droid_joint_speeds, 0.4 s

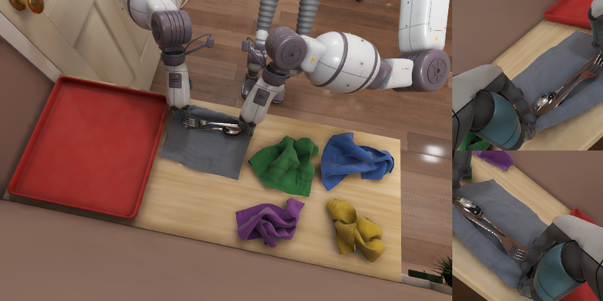R joints 42 60 -18 125 42 -72 36, 631 -338 20, -1 0 -100, 100 7 -1, 6, tips 22 43 153, 30 74 154, 5 66 155. L joints 85 19 -70 113 28 -92 62, 655 -129 43, -1 0 -100, -97 25 1, 0, tips 21 -51 151, 30 -68 154, 6 -65 152. Torso joints 400. Base. Camera 980 -177 765, -29 -1 -96, -14 99 3

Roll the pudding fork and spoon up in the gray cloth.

[0.00, 0.01, 0.00, 0.00, 0.01, 0.00, 0.00, 1.00, 0.000, 0.012, 0.000, 0.000, -0.011, 0.000, 0.000, -0.011, 0.000, 0.00, 0.00, 0.00, 0.00, 0.00, 0.00, 0.00, 1.00, 0.000, 0.000, 0.000, 0.000, 0.000, 0.000, 0.000, 0.000, 0.000, 0.000, 0.000, 0.000, 0.000]
